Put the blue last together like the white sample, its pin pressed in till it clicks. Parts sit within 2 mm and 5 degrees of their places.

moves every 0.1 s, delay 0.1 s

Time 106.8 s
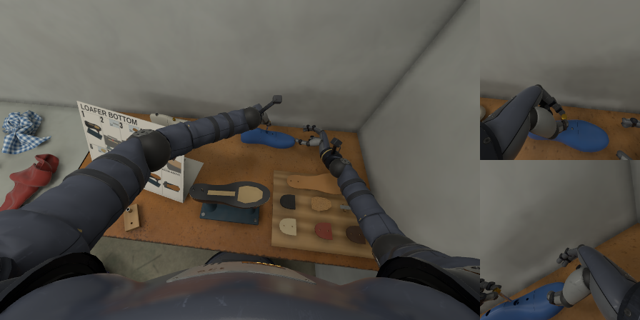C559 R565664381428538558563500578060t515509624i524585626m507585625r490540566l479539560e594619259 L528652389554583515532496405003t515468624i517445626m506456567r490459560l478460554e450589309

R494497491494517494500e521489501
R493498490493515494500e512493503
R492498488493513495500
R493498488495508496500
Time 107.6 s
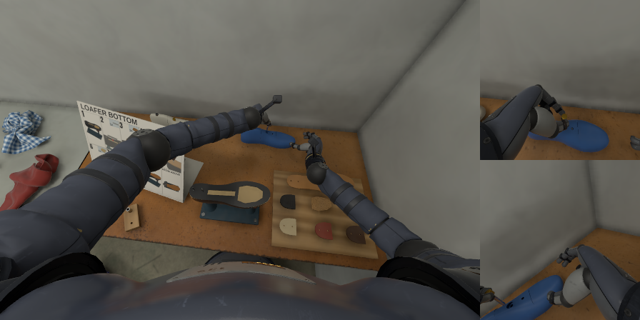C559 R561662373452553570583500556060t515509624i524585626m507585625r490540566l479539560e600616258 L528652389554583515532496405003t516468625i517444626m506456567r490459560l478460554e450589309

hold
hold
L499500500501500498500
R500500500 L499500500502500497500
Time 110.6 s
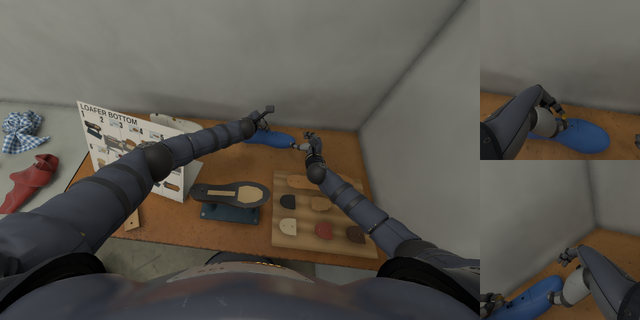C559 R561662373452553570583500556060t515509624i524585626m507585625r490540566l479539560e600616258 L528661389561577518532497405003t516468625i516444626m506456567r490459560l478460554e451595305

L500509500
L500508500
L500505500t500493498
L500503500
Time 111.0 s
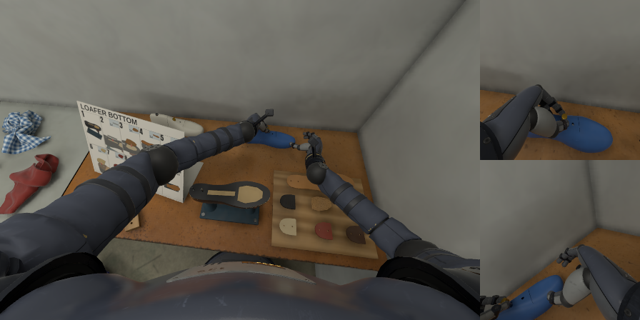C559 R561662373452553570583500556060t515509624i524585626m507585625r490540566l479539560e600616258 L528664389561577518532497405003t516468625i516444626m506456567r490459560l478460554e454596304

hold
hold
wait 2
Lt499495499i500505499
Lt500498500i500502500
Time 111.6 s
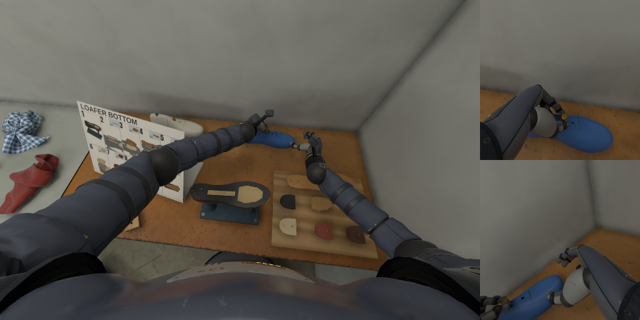C559 R561662373452553570583500556060t515509624i524585626m507585625r490540566l479539560e600616258 L528664389561577518532497405003t516468625i516444627m506456567r490459560l478460554e454597304

Lt500501500i500499500
Lt500502500i500498500
L500501500t500503500i500496500
Lt500504500i499491501
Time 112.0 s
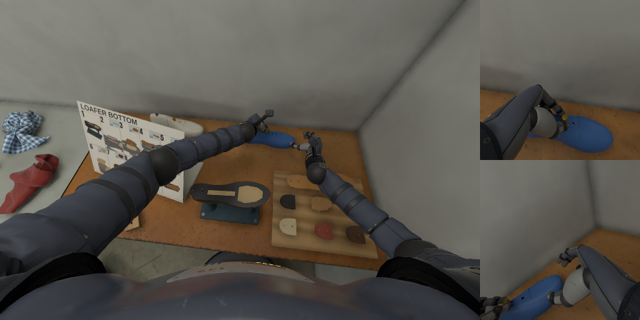C559 R561662373452553570583500556060t515509624i524585626m507585625r490540566l479539560e600616258 L528664389561577518532497405005t516471625i516445626m506456567r490459560l478460554e454597304

Lt500510499i499486498m500501503r500500502l500500502
Lt500507499i499485498m500501505r500502504l500500503
Lt499501500i499491498m500500502r500502505
Lt499497500i499497500m500500502r500501505
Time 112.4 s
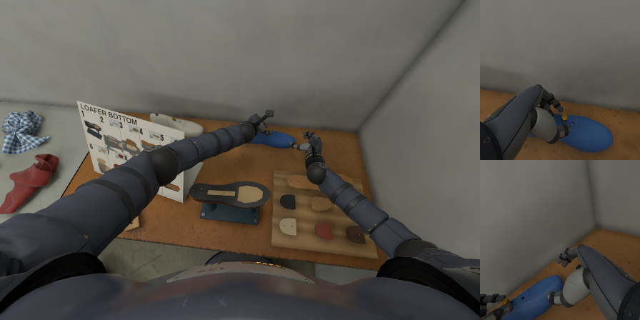C559 R561662373452553570583500556060t515509624i524585626m507585625r490540566l479539560e600616258 L528664389561577518532497405019t515478624i515431625m506457571r490460564l478460557e454597304

Lm500500502r500500504l500500502
Lr500499504l501500502
Lm500500502l501500503
L499497500l501501503
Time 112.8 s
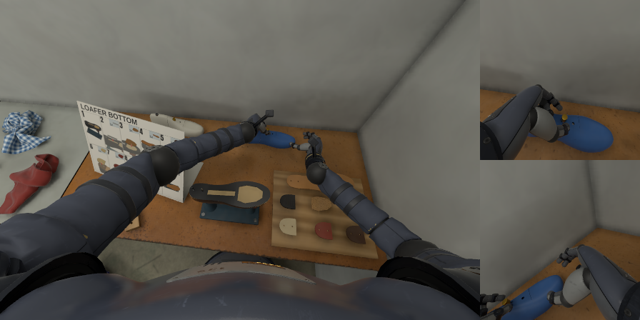C559 R561662373452553570583500556060t515509624i524585626m507585625r490540566l479539560e600616258 L528664389561577519532497405016t515475624i515431626m506457573r490460568l479460559e454597304

L500493500e494495504
L501490498r500500498l500501500
L502490494l500500499
L503493490501500500500r500500498
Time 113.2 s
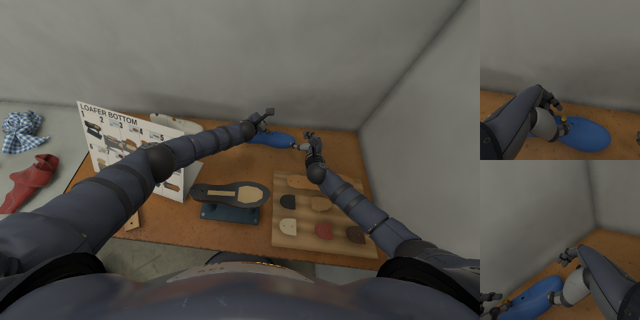C559 R561662373452553570583500556060t515509624i524585626m507585625r490540566l479539560e600616258 L528661388561577519532497405016t515475625i515431626m507457574r490460568l479461560e451595305

L505497487502500501500
L504502489r500500499
L502506494501500500500
L501508498
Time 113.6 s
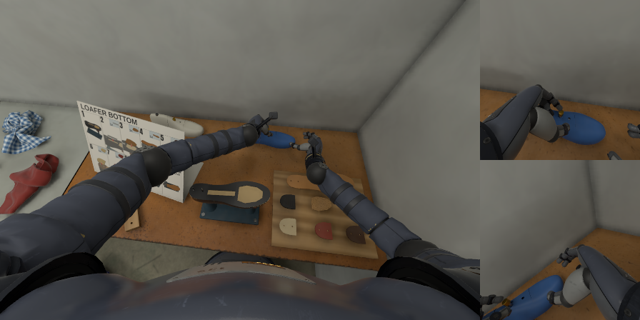C559 R561662373452553570583500556060t515509624i524585626m507585625r490540566l479539560e600616258 L530661384561577520532500405016t515475625i515431626m507457574r490460567l479461560e449598303

L501509499
L500511499
L501511499
L501510499
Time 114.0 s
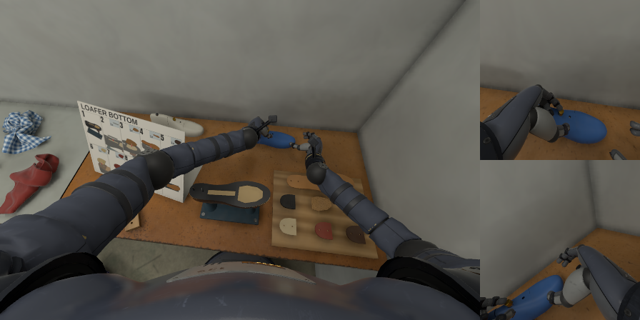C559 R561662373452553570583500556060t515509624i524585626m507585625r490540566l479539560e600616258 L530663385561576521532501405016t515475625i516431625m506457574r490460567l479461560e451599303

L501512498
L501513498
L501513498i499501500
Li498501500
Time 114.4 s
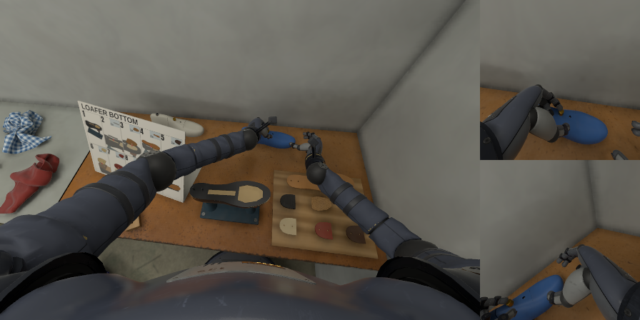C559 R561662374452553570583500556060t515509624i524585626m507585625r490540566l479539560e600616259 L530664385561576522532502405016t515475625i516432625m506457574r490460567l479461560e452600303

hold
hold
hold
Le504507494
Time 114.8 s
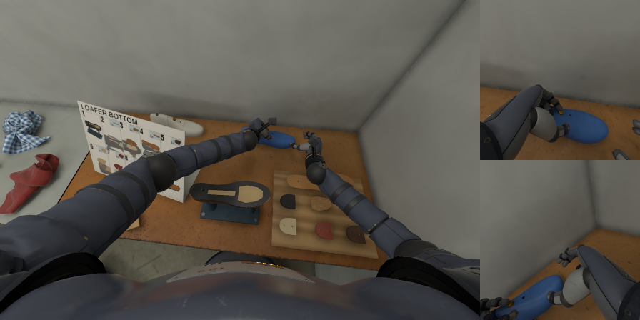C559 R561662373452553570583500556060t515509624i524585626m507585625r490540566l479539560e600616258 L530665385561576522532501405016t515475625i515431625m506457574r490460567l479461560e452600302

Le506513488
Le508514486
Le509513486
Le510513486
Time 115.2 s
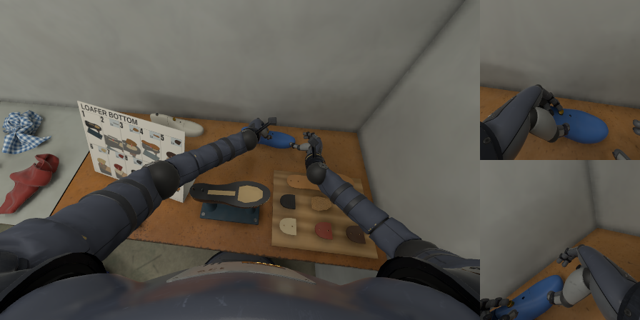C559 R561662374452553570583500556060t515509624i524585626m507585625r490540566l479539560e600616259 L530665385561576522532501405016t515475625i515431625m506457574r490460567l479461560e454605297

Le511512486
Le512511486
Le513510486
L501506498t500504500i498497500e511508489
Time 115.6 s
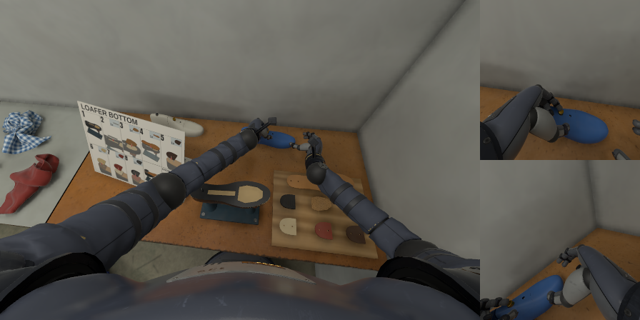C559 R561662373452553570583500556060t515509624i524585626m507585625r490540566l479539560e600616259 L530665385561576522532501405016t515475625i515431625m506457574r490460567l479461560e458610291

L501502498
L498494499i498496500e493500502
L494481500i499497500e480497507
L488468500500499499500i500499500e472498506
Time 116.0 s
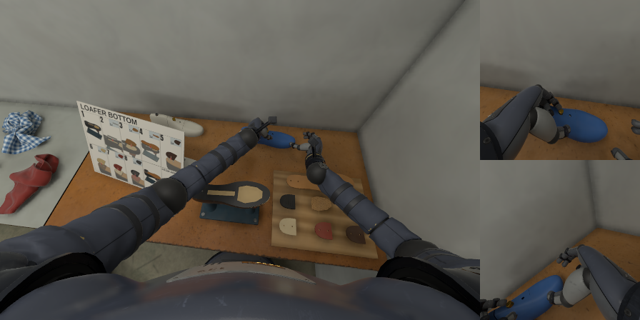C559 R561662373452553570583501556060t515509624i524585626m507585625r490540566l479539560e599616258 L529661384561577521532500405022t515479625i514427626m507457574r490460567l479461560e455610291

L478462498500498499500i501501500e467501502
L470460497500498499500i501501500e464502500
L465460497500498499500e462500499
L463461497500497499500e463497499
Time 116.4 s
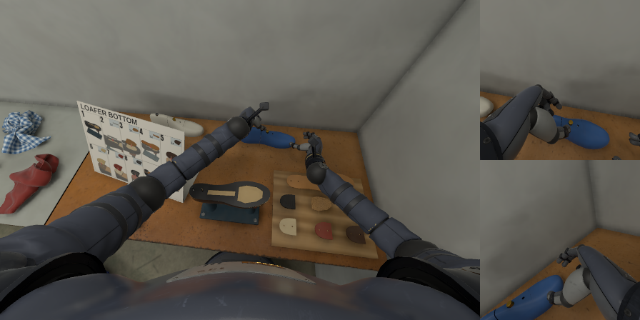C559 R561662373452553570583500556060t515509624i524585626m507585625r490540566l479539560e600616258 L517644383561576523536500407022t515479624i515427626m507457574r490460567l479461560e440611291

L462462497500497499500e467498496
L461462496500498499500e469498494
L460463495500498499500e468496495
L459463494500497499500e467493496
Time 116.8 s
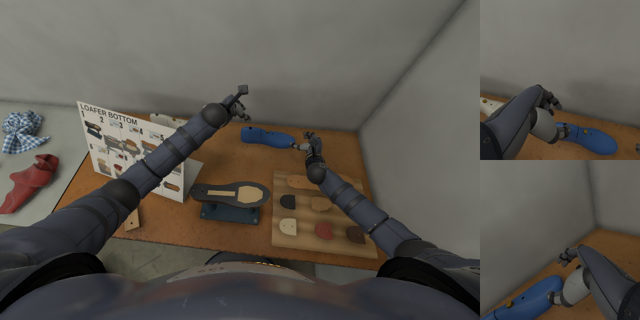C559 R561662373452553570583500556060t515509624i524585626m507585625r490540566l479539560e600616258 L500628380561575526540500408022t515479624i515427626m507457574r490460567l479461560e425610288

L459464494500497499500e467491496
L458465494500498499500
L458466493500498500500
L457467491500497500500
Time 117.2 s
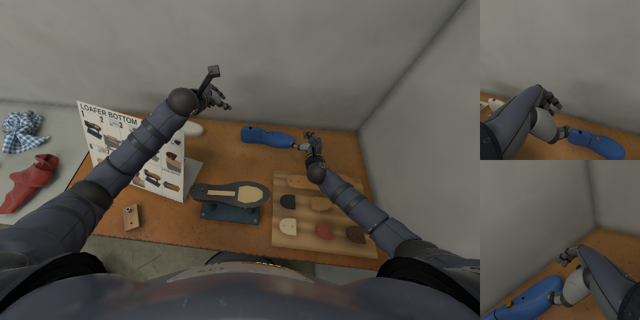C559 R561662373452553570583500556060t515509624i524585626m507585625r490540566l479539560e600616258 L482613377560574529543500410022t515479624i515427626m507457574r490460567l479461560e411605286

L457468490500497500500
L457470489500497499500e466483489
L456470489500498499500
L455471488500498500500
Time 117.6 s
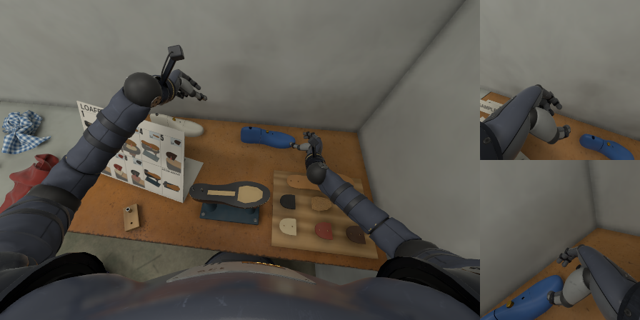C559 R561662373452553570583500556060t515509624i524585626m507585625r490540566l479539560e600616258 L464599372559574532547500412022t515479624i515427626m507457574r490460566l479461560e397598280

L455473486500497500500
L455475484500497500500
L455477483500498500500
L454479481499498500500
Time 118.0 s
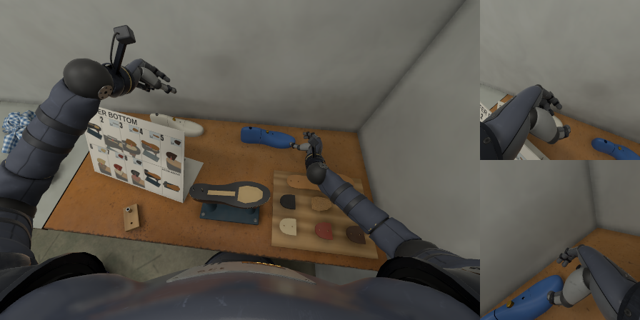C559 R561662373452553570583500556060t515509624i524585626m507585625r490540566l479539560e600616258 L444588365558574534551500414022t515479624i515427626m507457574r490460567l479461560e383590271

L453482479499497500500
L455485478500497500500e468467459
L460490478500498501500
L463493478500498501500e475457456
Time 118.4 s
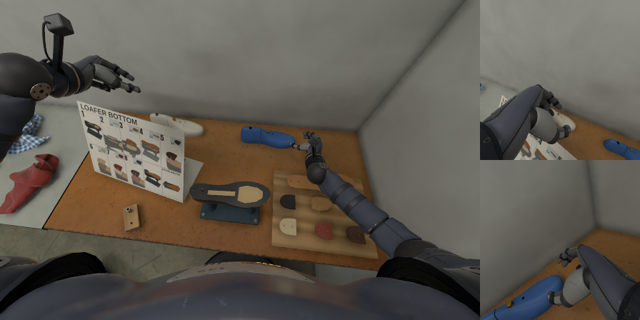C559 R561662373452553570583500556060t515509624i524585626m507585625r490540566l479539560e600616258 L425582356556574536554500416022t515479624i515427626m507457574r490460566l479461560e370576254

L469497481499498500500e481456461
L478499484
L482501486500499500500
L480502486
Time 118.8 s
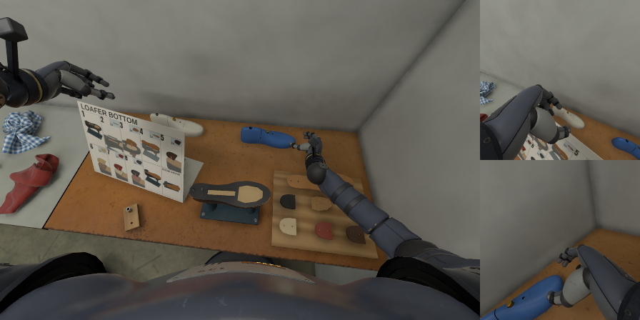C559 R561662373452553570583500556060t515509624i524585626m507585625r490540566l479539560e600616258 L414581348556574537556500417022t515479624i515427626m507457574r490460566l479461560e366568240

L476505482499498501500
L469511473499497501500
R499499499 L465518465499497501500
L467525462499497501500e526537457
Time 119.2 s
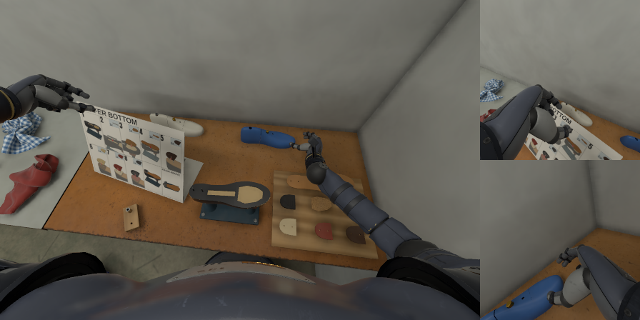C559 R561662373452553570583500556060t515509624i524585626m507585625r490540566l479539560e600616258 L401585337553575539559500419022t515479624i515427626m507457574r490460566l479461560e374585227

L473530463499497501500e527529456
R501501500 L479535466499497501500
L483539468499498501500
L487541468499498501500
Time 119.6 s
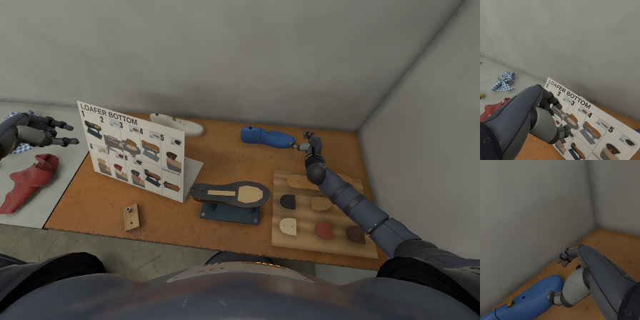C559 R561662373452553570583500556060t515509624i524585626m507585625r490540566l479539560e600616258 L392600322551576540562500422022t515479624i515427626m507457574r490460566l479461560e387596209

L490543469500498501500
L493546471500498500500
L496548473499499500500
L499548476
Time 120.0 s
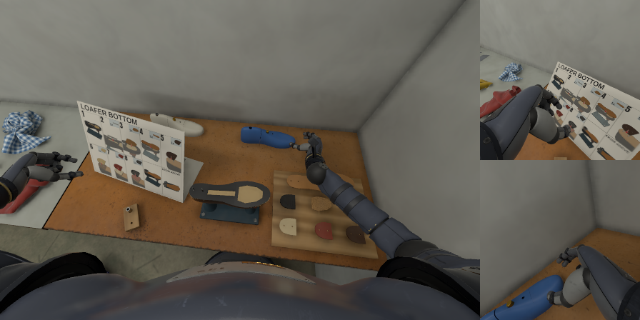C559 R561662373452553570583500556060t515509624i524585626m507585625r490540566l479539560e600616258 L388619309550576541564500423022t515479624i515427626m507457574r490460566l479461560e402602195

L502549478e532509482
L504550480e532510486
L506551482
L507551485
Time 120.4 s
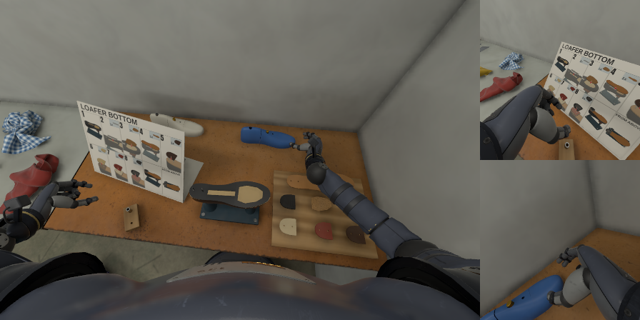C559 R561662373452553570583500556060t515509624i524585626m507585625r490540566l479539560e600616258 L390641300550577541564500423022t515479624i515427626m507457574r490460566l479461560e415605188

L508551490
L510549495
L510541499
L507528501
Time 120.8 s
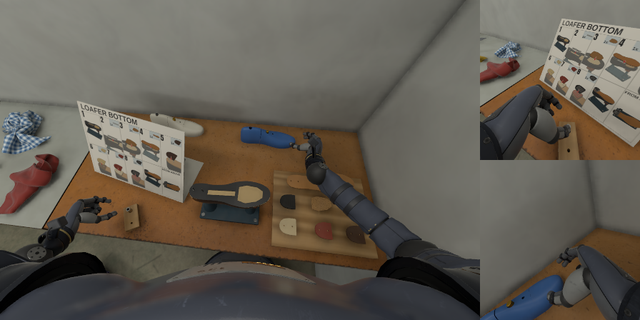C559 R561662373452553570583500556060t515509624i524585626m507585625r490540566l479539560e600616258 L394662297550576541564499423022t515479624i515427626m507457574r490460566l479461560e421609189

L504515501
L502506500
L500501500
hold
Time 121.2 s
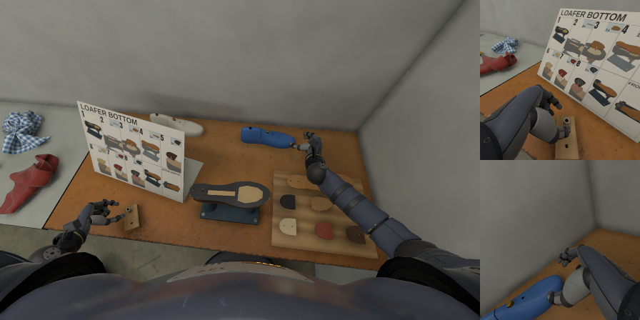C559 R561662373452553570583500556060t515509624i524585626m507585625r490540566l479539560e600616258 L395666298549577541564500423022t515479624i515427626m507457574r490460566l479461560e422610190

hold
L501503501t500495500i500506500
L502508502
L503512503t500495500i500506500
L504514504t500495500i500506500
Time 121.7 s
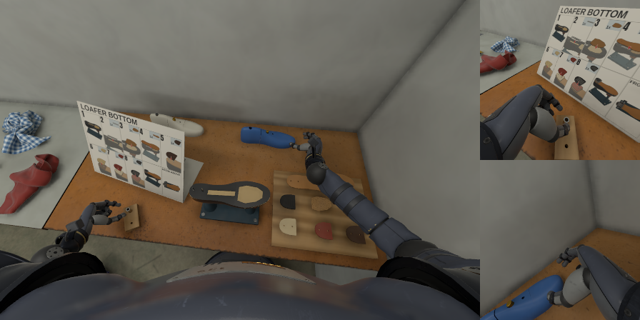C559 R561662373452553570583500556060t515509624i524585626m507585625r490540566l479539560e600616258 L396669298549577541564500423015t515474624i515433626m507457574r490460566l479461560e423611192

L505515504t500495500i500506500
L504512503t500495500i500506500
L503509502t500495500i501506500
L502506501t500495500i501506500
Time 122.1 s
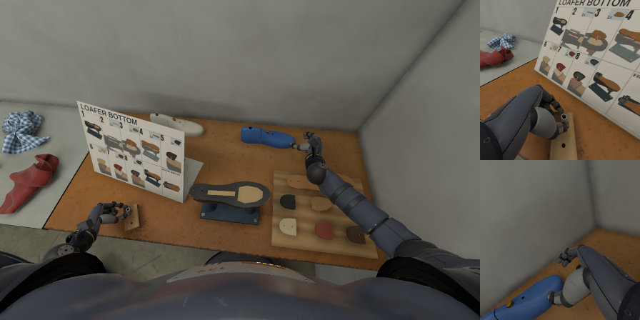C559 R561662373452553570583500556060t515509624i524585626m507585625r490540566l479539560e600616258 L398674300549577541564499423005t515468625i515440626m507457574r490460566l479461560e424613194

L501503500t500495500i501506500
L500501500t500498499i500503499
Lt500494498i501507497m500500499r500500498l500500499
Lt501490496i502511495m500500497r500500497l500500497
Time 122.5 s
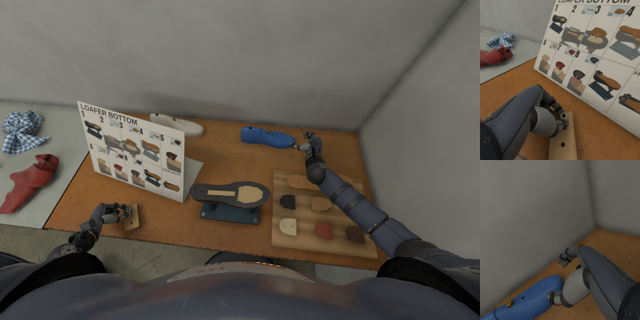C559 R561662373452553570583500556060t515509624i524585626m507585625r490540566l479539560e600616258 L398675300549577541564500423002t515467624i516442626m506457574r490460566l479461560e424613194

Li502511496r500500497l501500497
Lt501490497m500500497r500500497
Lm500500497r500500497l501499497
Lm500500497r500500497
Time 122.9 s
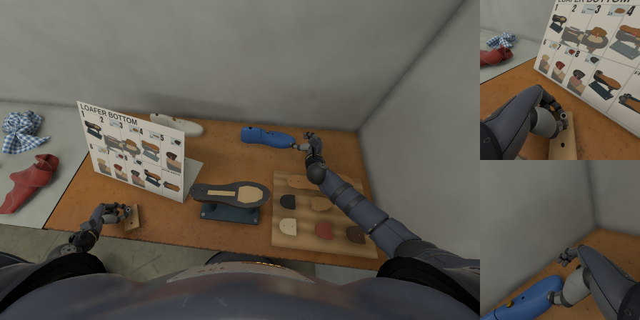C559 R561662373452553570583500556060t515509624i524585626m507585625r490540566l479539560e600616258 L398675300549577541564500423001t515466624i516443625m507456570r490460562l479461556e424613194

hold
Lm500500497r500500497l500500498
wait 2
L500495500m500500497r500499498l500499498
L500489500
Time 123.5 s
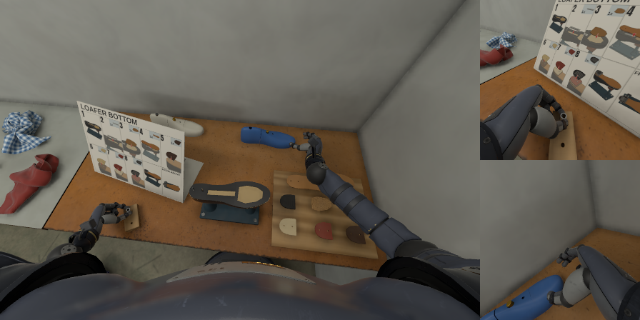C559 R561662373452553570583500556060t515509624i524585626m507585625r490540566l479539560e600616258 L398675300549577541564499423001t515466624i516443625m507456566r491460558l479460553e424613194

L500478501501500499500
L500467503502501498500m500499499r499499499l500499499
L500457506503502497500
L500451511503502496500
